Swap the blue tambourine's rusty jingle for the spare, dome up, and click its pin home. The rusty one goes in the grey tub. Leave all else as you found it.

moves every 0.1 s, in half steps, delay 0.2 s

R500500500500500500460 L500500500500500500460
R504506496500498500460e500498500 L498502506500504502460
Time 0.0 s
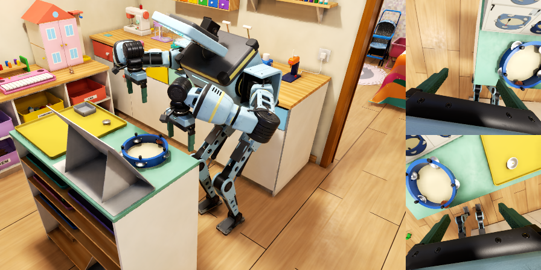C533 R431659575500600499435501576110e404638639 L484667496500600500435500576110e555639484

R508518488500496500460e502488500 L492506516498510508460e508496498
R516536474500492500460e504482492 L484510532496518514460e514492498
R526552462500488500460e508474484 L478514550496526522460e514496498
R532566454500486500460e512472474 L474518562494534526470e510510498
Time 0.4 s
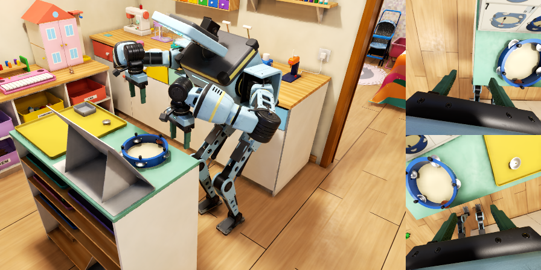C533 R433663572500600499433501574061e404636638 L482668500495600499441498581060e557638484

R532570450500486500460e514488464 L472520566494538528500
R530570452500486500468e516512454 L468520570494540530500
R526566456500488500500 L468520570494538530500
R520556466500492500500 L470518572494538530500
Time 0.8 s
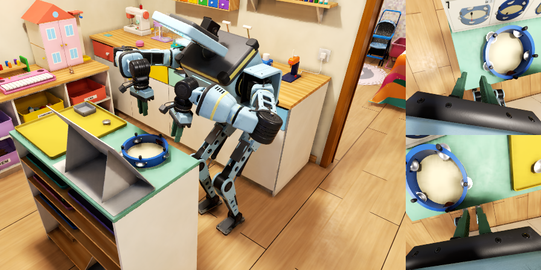C533 R440678562500600500425500566003e407633630 L476673514473596498467492594030e558641484

R510544476498496500500 L470516572494538532500
R504532484 L470518572494538530500
R502518492 L470518572494540530500
R502508496 L472520570494536528500
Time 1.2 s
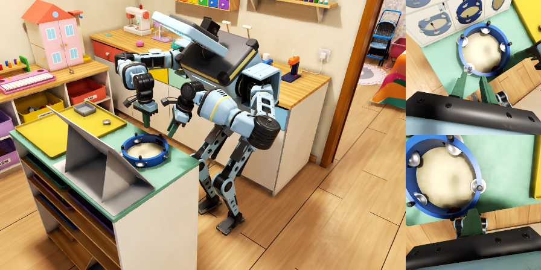C533 R442688556500600500423500563000e409639625 L469677530453588504497493600030e556647484

L474522566494532526500
L474524554496526520500
L476528540498516512500
L480526526500506506500e480514506
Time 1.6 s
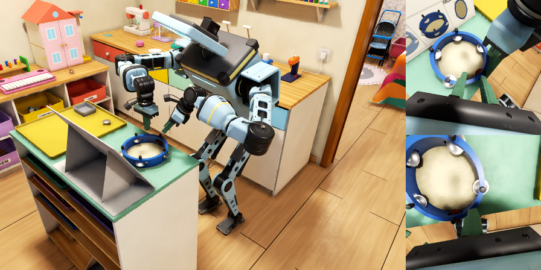C533 R443689556500600500423500563000e409640624 L463681544439578514522499598030e552654485

L486520514500502502500
L494510504
hold
L500502500
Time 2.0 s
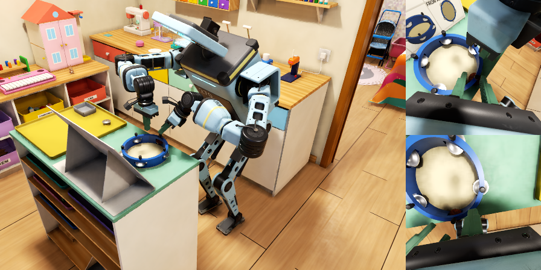C533 R443689556500600500423500563000e409640625 L460686548438577516525500597030e549657486

hold
L500500500
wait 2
L500500500500500500496
R500506500 L498504504
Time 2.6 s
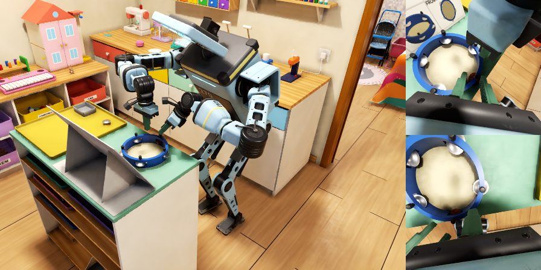C533 R443689556500600500423500563000e409640625 L460686548438577516525500597030e549657486

R498514500 L494512508
R498522502 L488520512
R500528502 L486526516
R500526502 L488528514
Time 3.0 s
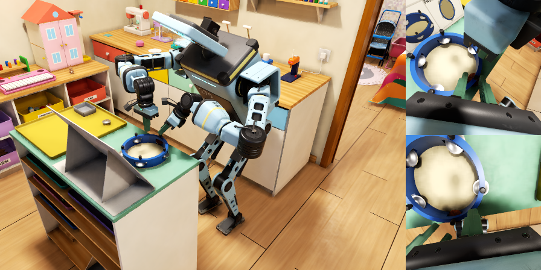C533 R442692556500600500423500563000e409641625 L458688549438577516525500597026e547658487

R500520500 L492528512
R500514500 L496522506
R500508500 L498514502
R500506500 L498506500
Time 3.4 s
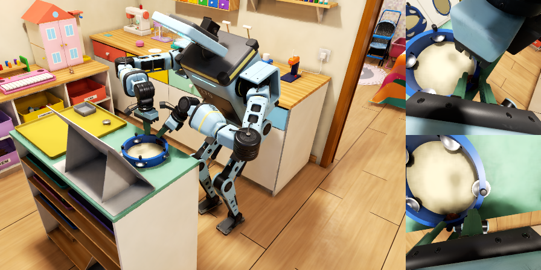C533 R442696556500600500423500563000e409643625 L456694552438577516525500597026e545662488

hold
hold
L500500500500500500474
hold
hold
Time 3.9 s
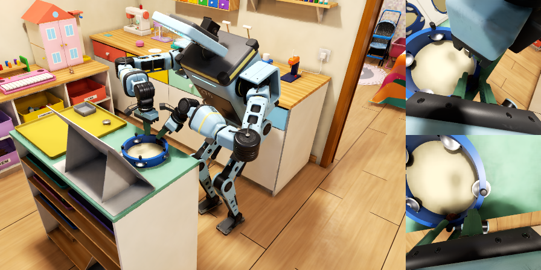C533 R442696556500600500423500563000e409643625 L456695552438577516525500597026e545663489

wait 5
L500498500
L500494500
L500488500
L500480500
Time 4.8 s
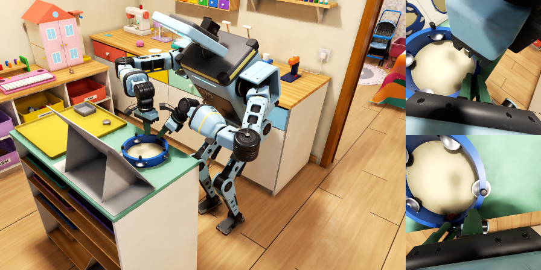C533 R442696556500600500423500563000e409643625 L456695552438577516525500597011e544663489

L500468500
L502460500
R500504500 L508452494
R500498500 L516458486
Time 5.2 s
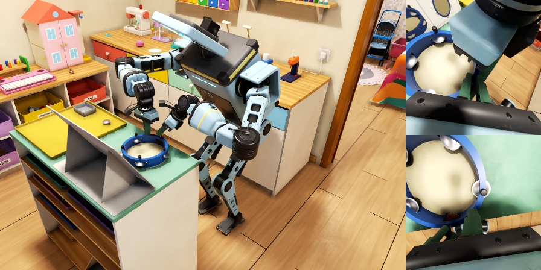C533 R442696556500600500423500564000e409643625 L456689552438577516525500597011e543659488

R502490496 L530470470
R506484488 L544486456
R512486476 L554496446
R516492466 L560498440
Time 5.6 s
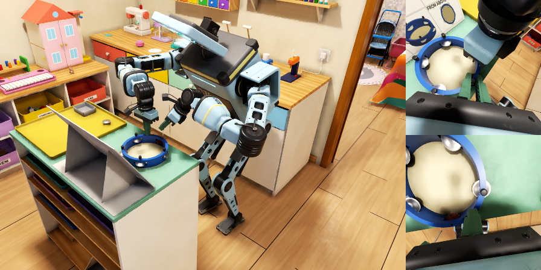C533 R443695555500600500423500564000e409643625 L461682547438576516525500597011e548656486

R518498458 L560498440
R520502456 L556498446
R518506460 L542500460
R514512466 L526500474
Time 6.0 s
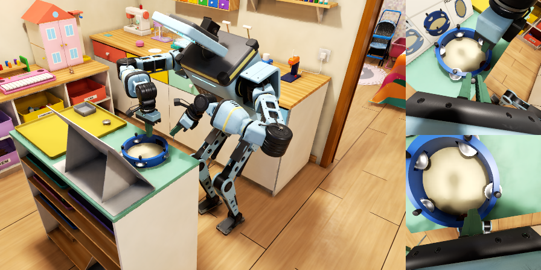C533 R447693546500600500423500563000e415642616 L475681533437576516525500597011e574653484

R510518476 L512500486
R506522486
R502524494
R500524498
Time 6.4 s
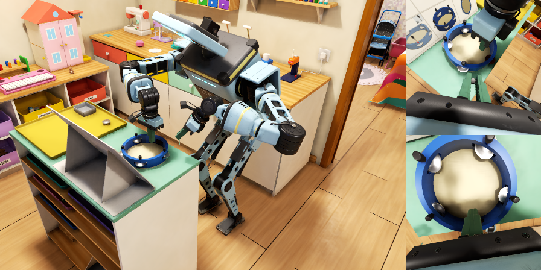C533 R449697541500600500423500564000e418644611 L479681530438577516525500597011e581652485

R500516500
R500508500
R500504500
hold
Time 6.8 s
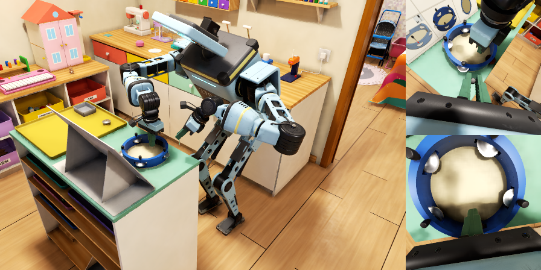C533 R449701540500600500423500564000e418646611 L479681530438577516525500597011e581652485

hold
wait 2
R516500518
R530500534
R522500528
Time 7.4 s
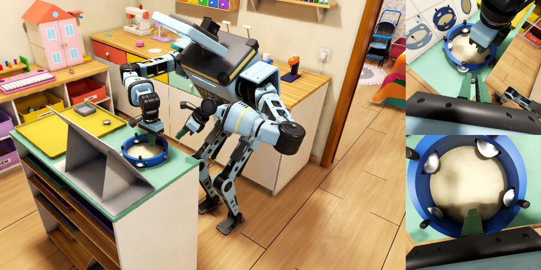C533 R450701541500600500423500564000e418646611 L479681530438577516525500597011e581652485

R506502508
R494502492
R488500486 L500500500
R492500490
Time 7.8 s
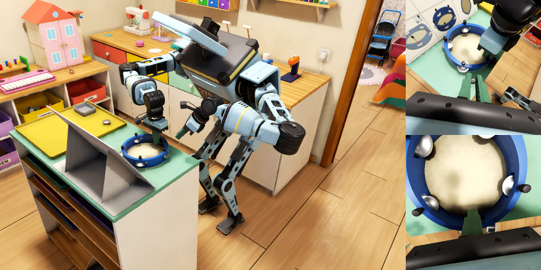C533 R453701545500600500423500563000e417646612 L479681530438577516525500597011e581652485

R498500496
hold
hold
hold
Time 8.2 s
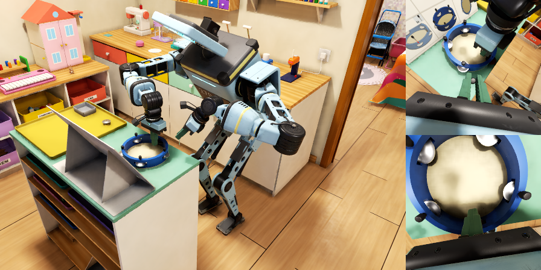C533 R452701543500600500423500563000e417646612 L479681530438577516525500597011e581652485

R508500510
R514500518e494492508
R510500514
R502500504
R492500490
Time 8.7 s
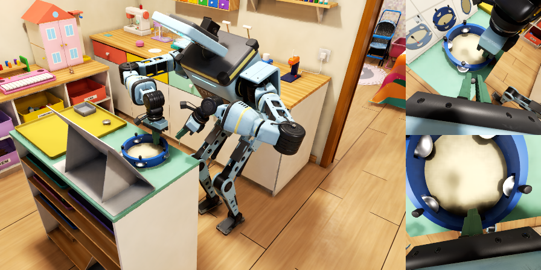C533 R454701546500600500423500564000e417645613 L479681530438577516525500597011e581652485

R486500482
R490500488
R496500496
hold
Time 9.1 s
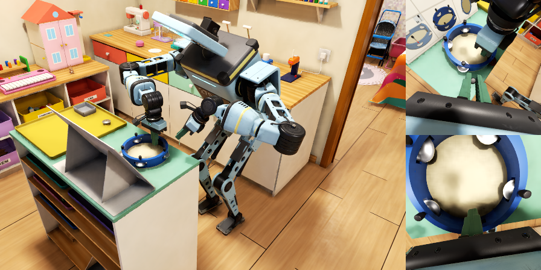C533 R452701543500600500423500563000e417645612 L479681530438577516525500597011e581652485

hold
hold
hold
hold
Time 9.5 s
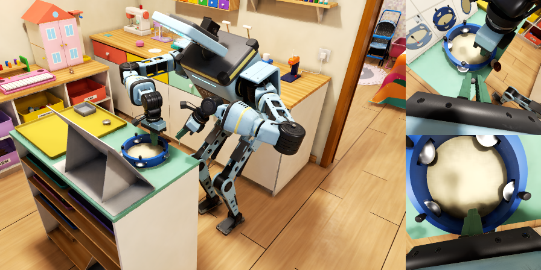C533 R452701543500600500423500563000e417645612 L479681530438577516525500597011e581652485

hold
hold
hold
hold
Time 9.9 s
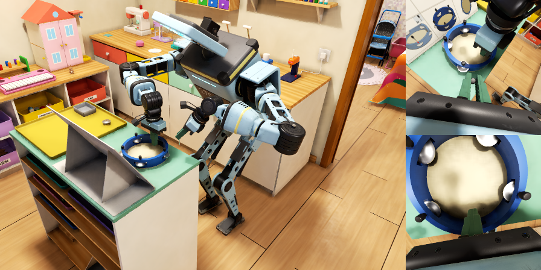C533 R452701543500600500423500563000e417645612 L479681530438577516525500597011e581652485

hold
hold
hold
R500492500
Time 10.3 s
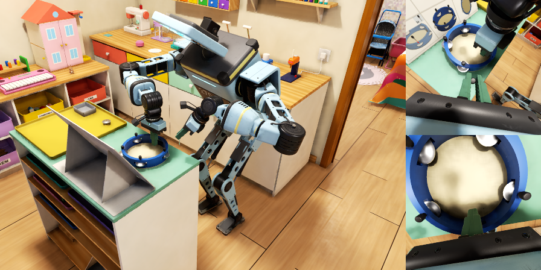C533 R452701543500600500423500563000e417645612 L479681530438577516525500597011e581652485

R500480500
R500466502
R502458508500500500540
R502456524500500500540
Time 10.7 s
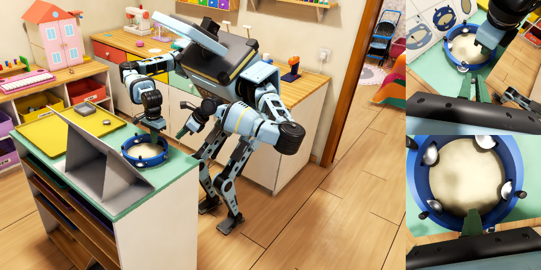C533 R452697543500600500423500563000e417643612 L479681530438577516525500597011e581652485

R500460544500500500540
R500468568500500500540
R502474584
R500482592
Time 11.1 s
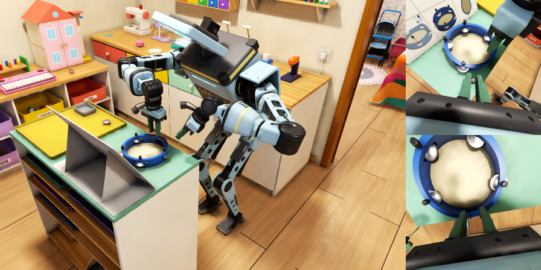C533 R452688553500600499423500563045e413639619 L479681530438577516525500597011e581652485

R500488594
R500494594
R498496592
R498498578
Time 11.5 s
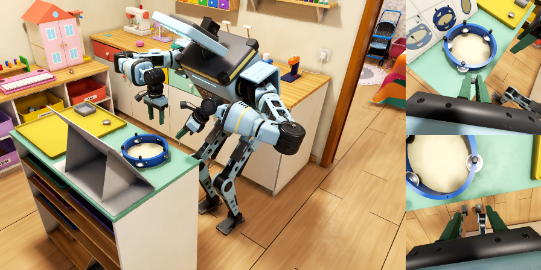C533 R452685573500600499423500563056e405638634 L479681530438577516525500597011e581652485

R498500558e488494548
R500500530 Le498492500
R500500512
hold
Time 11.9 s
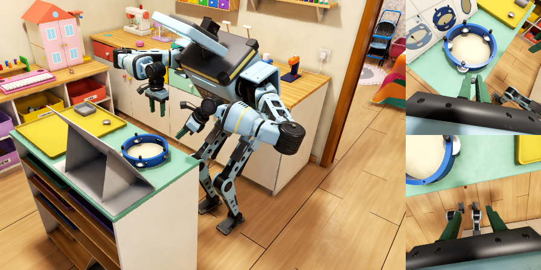C533 R451685586500600499423500563056e402637644 L479681530438577516525500597011e581651485

hold
hold
R500496500e502506496 L500496500
R500482500e502514496 L500484500e498506504
R500468498e504510494 L500468500e496506506
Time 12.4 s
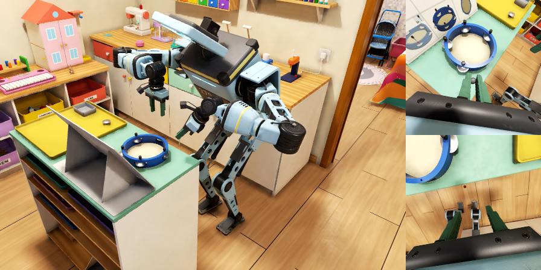C533 R451685586500600500423500563056e402638645 L479681530438577516525500597011e581650485

R500456498e506498494 L500456500e494494506
R500450500e506488494 L500448500e492486506
R500450500500500502500e508482496 L500450500e494482506
R500456500e508478498 L500456500e496476506
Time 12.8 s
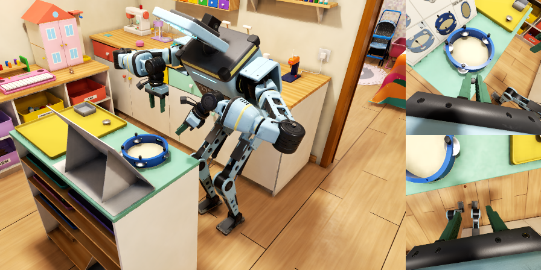C533 R451677586500600500423500563056e404638644 L479673530438576516525500597011e580649486

R500458500e506474500 L500458500498500502500e498472506
R500464500e506476502 L500462500e498476506
R500464500e506478502 L500462500500502500500e498478506
R500464500e508478502 L498464500e498476508
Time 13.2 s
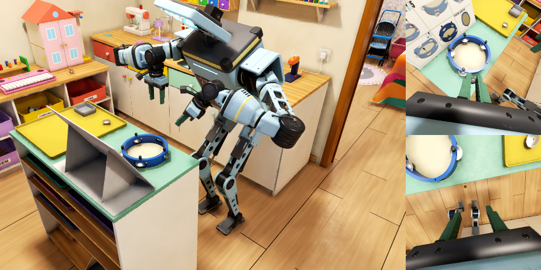C533 R451667586499600500423500563056e405632643 L479663530437576515525501597011e579644488

R502470500e510480504 L500472500e500478510
R502486500500500498500e508492504 L500486500502498498500e502488510
Re504506502 L500500500e500502506
hold
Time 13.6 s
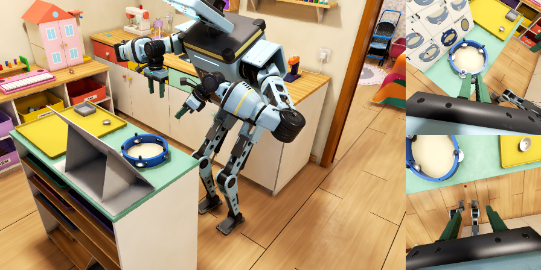C533 R451659586499600500423500563056e407628644 L479656530437576516526501597011e579640490

hold
hold
hold
hold
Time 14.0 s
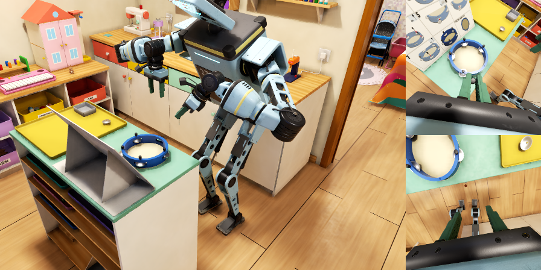C533 R451660586500600500423500563056e407629644 L479656530438577516525500597011e579641490

L494496498502496500500
L482492492506490500500
L470486486512484502500e478494498
L458480482518476502500e476488494
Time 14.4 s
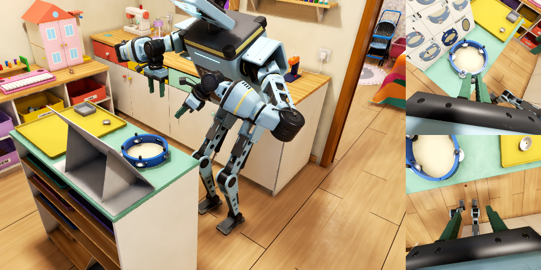C533 R452660586500600500423500563056e407629644 L477655529437576516522498598011e577641490

L450474476526470504500e470486496
L440468470532464508500e476486494
L432460464540458514500e476484496
L426452460546456520500e480486496
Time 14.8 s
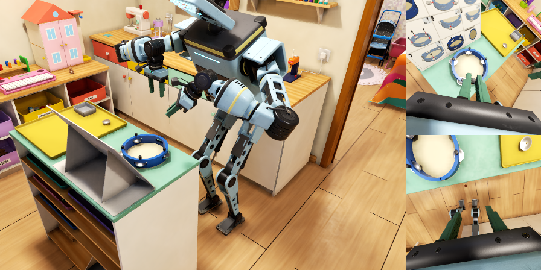C533 R452660586500600500423500563056e407629644 L466650524432571515500480598011e571638489

L426446456552456526500e488490498
L430442454552460532500e494492498
L438442454550464538500e498496500
L444444456548470540500e500500500
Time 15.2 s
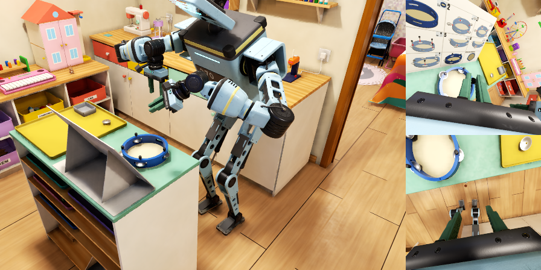C533 R451660586500600500423500563056e407629644 L450639514416552514478443579011e568635488

L452444458544476540500e496500500
L458446462538480538500e492502500
L464448466532486534500e488504502
L470452470528492530500e488502502
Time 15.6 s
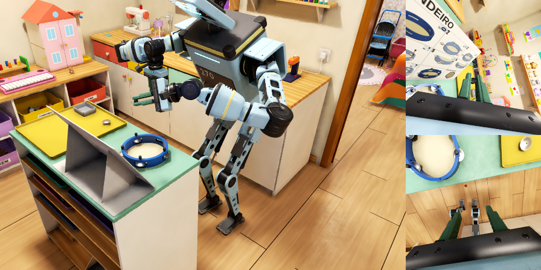C533 R452660586500600500423500563056e407630644 L439627505403522508485416552011e566635488

L476460474524496526500e488500500
L482464480518498522500e488498500
L486468484514500518500e490496500
L490478488510500512500e492496500
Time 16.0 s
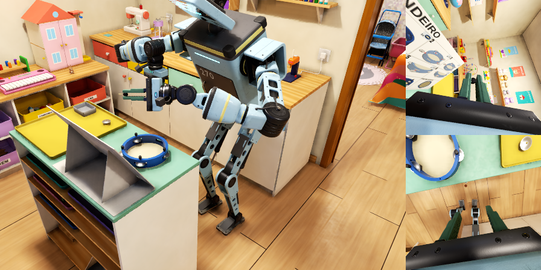C533 R451660586500600500423500563056e407629644 L434618500400501507501406535011e564635488

L494490494506500506500e496498500
hold
hold
hold
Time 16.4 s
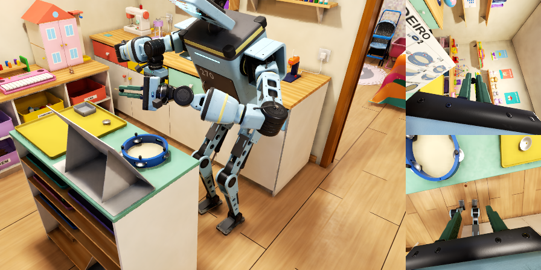C533 R452660586500600500423500563056e407629644 L432615498400495507507405530011e562634488

L498494508506504504500
L494486518514508508500
L490474532524514514500
L488464542534520520500
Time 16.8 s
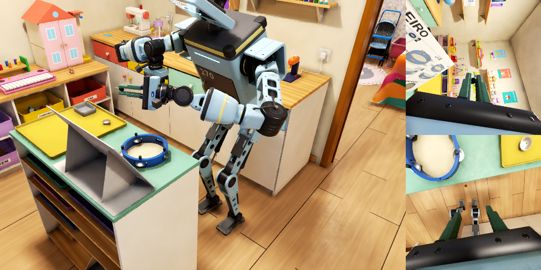C533 R452660586500600500423500563056e407629644 L432614499401492509510404527011e562634488

L488458544538524524500
L490454540540524524500
L494454536542522524500
L498454530544522524500
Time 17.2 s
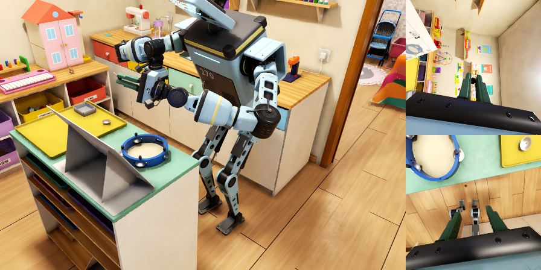C533 R451660586500600500423500563056e407629644 L429604509406471520528404495011e556638490

L502456522542522524500
L506456516542522526500
L508460508544520526500
L510462500544520524500
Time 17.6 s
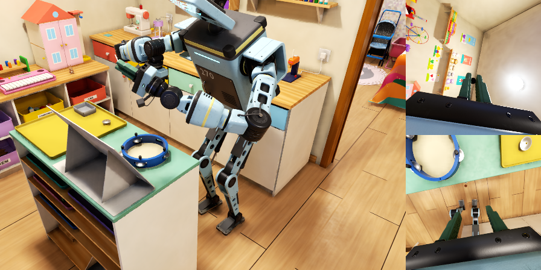C533 R452660586500600500423500563056e407629644 L429594514418448522541418460011e549644493

L512464494542518524500
L514468488544518526500
L516474482544518526500
L518478478544516526500
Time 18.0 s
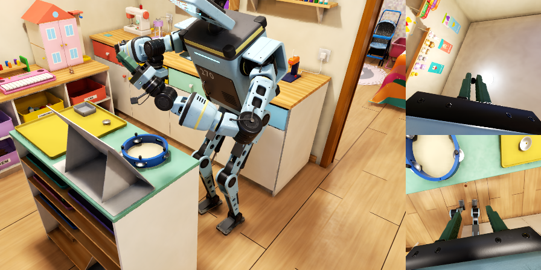C533 R452660586500600500423500563056e407629644 L432587513432428512546445430011e542651498

L518486470544516526500
L518490464544514526500
L520496462544512526500
L520506460546512528500
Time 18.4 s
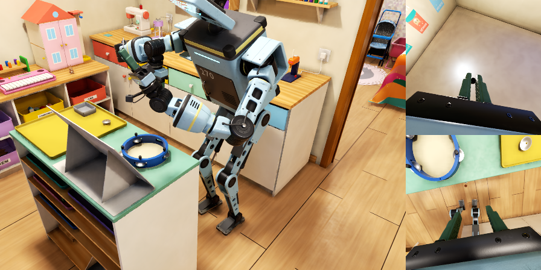C533 R452660586500600500423500563056e407629644 L436583508446416496544476413011e538656502

L520514454546512528500
L520520452546510528500
L522530452546508528500
L522538452546506528500
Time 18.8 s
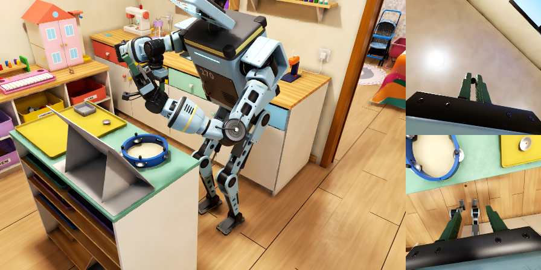C533 R452660586500600500423500563056e407629644 L441585497465413467535521409011e531664512

L520546452546504526500
L520552454546504526500
L520562456546502528500
L520570460546500528500
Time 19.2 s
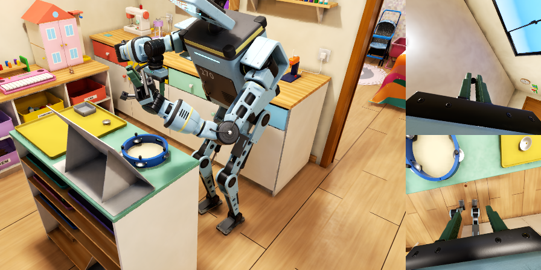C533 R452660586500600500423500563056e407629644 L445595486480424439523557421011e526671521

L518574466544498524500
L518572472542496522500
L514558480532496518500
L508540488520498512500
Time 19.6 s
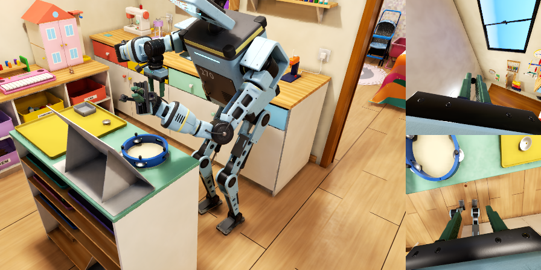C533 R452660586500600500423500563056e407629644 L450611479493445417510583445011e522675532

L504518494510498506500
hold
hold
hold
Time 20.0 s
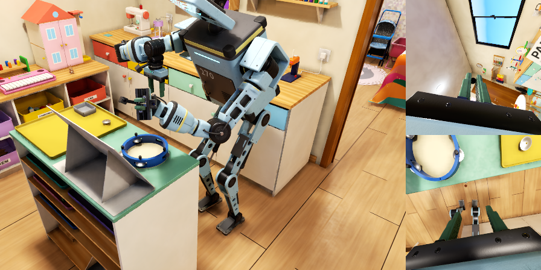C533 R452660586500600500423500563056e407629644 L451616477498453412506588453011e520676535

hold
B500499503
B500495510
B501490521
B502484532
B502480542
